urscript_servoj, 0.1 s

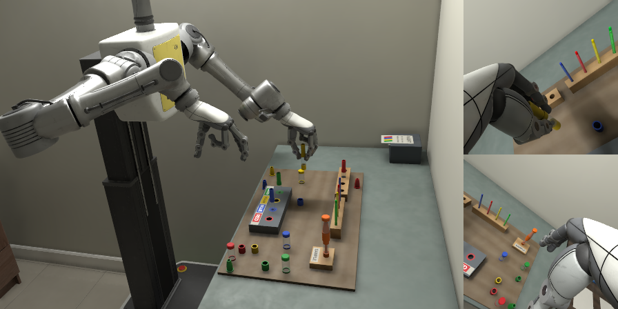R joints -17 87 31 133 -104 73 -142, 408 -387 325, 0 0 -100, 100 0 0, 104, tips 9 -10 133, 26 112 135, 7 113 135, -11 43 71. L joints 42 13 -59 112 8 -104 72, 565 -45 162, 2 0 -100, -100 1 -2, 7, tips 16 -38 134, 26 -62 135, 7 -60 135, -11 -47 61. Torso joints 851. Camera 770 -1354 793, -29 86 -42, 95 28 -10
servoj([-0.2983, 1.5148, 0.5362, 2.3166, -1.8215, 1.2666, -2.4704]) # right
rq_move(0) # right
set_thumb([0.009, -0.010, 0.133]) # right
set_index([0.026, 0.112, 0.135]) # right
set_middle([0.007, 0.113, 0.135]) # right
set_ring([-0.011, 0.043, 0.071]) # right
servoj([0.7405, 0.2317, -1.0276, 1.9463, 0.1317, -1.8155, 1.2611]) # left
rq_move(238) # left
set_thumb([0.016, -0.038, 0.134]) # left
set_index([0.026, -0.062, 0.135]) # left
set_middle([0.007, -0.060, 0.135]) # left
set_ring([-0.011, -0.047, 0.061]) # left
set_torso([0.851])

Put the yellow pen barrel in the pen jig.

servoj([-0.2966, 1.5166, 0.5359, 2.3160, -1.8199, 1.2669, -2.4696]) # right
set_ring([-0.012, 0.044, 0.072]) # right
servoj([0.7783, 0.2195, -1.1439, 1.9765, 0.1686, -1.7736, 1.2887]) # left
rq_move(255) # left
set_thumb([0.018, -0.047, 0.132]) # left
set_index([0.025, -0.057, 0.133]) # left
set_middle([0.007, -0.055, 0.133]) # left
